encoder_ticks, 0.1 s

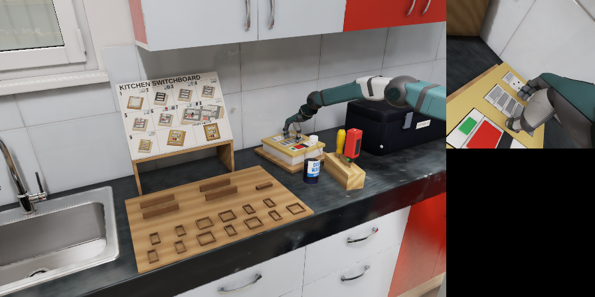R joints 83 74 38 31 1, 171 -786 92, 1 0 -100, 10 -99 0, 54, tips 15 13 124, 21 81 125, 4 82 125. Torso joints 698. Base. Camera 967 268 652, -35 -84 -42, -91 41 -6
2993,2892,2480,2398,2061,54,15,13,124,21,81,125,4,82,125,698,0,0,2048

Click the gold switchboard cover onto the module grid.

2993,2910,2466,2394,2061,54,15,12,124,21,82,125,4,82,125,698,0,0,2048
